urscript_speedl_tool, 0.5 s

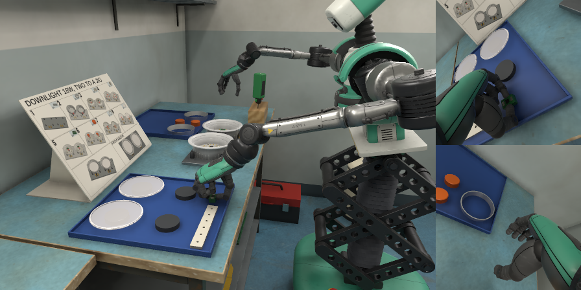R 54 328 1534, 0 100 1, -91 -1 41, 64, tips 15 7 124, 21 86 125, 4 87 125, -13 87 121, -27 89 109. L -13 440 737, 1 100 0, 98 -1 -20, 6, tips 18 -32 106, 18 -61 108, 6 -45 63, -10 -42 56, -22 -41 51. Base. Camera 1229, 0 36 93, 100 0 0

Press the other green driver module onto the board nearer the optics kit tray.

speedl(in_tool([0.000, 0.000, 0.000, 0.00, 0.00, 0.00]), a=5) # right
rq_move(86) # right
set_thumb([0.000, 0.000, 0.000]) # right
set_index([0.000, 0.000, 0.000]) # right
set_middle([0.000, 0.000, 0.000]) # right
set_ring([0.000, 0.000, 0.000]) # right
set_little([0.000, 0.000, 0.000]) # right
speedl(in_tool([0.002, -0.001, -0.011, 0.00, 0.00, 0.00]), a=5) # left
rq_move(255) # left
set_thumb([0.000, 0.000, 0.000]) # left
set_index([0.000, 0.000, 0.000]) # left
set_middle([0.000, 0.000, 0.000]) # left
set_ring([0.000, 0.000, 0.000]) # left
set_little([0.000, 0.000, 0.000]) # left
set_base([0.000, 0.000, 0.000])
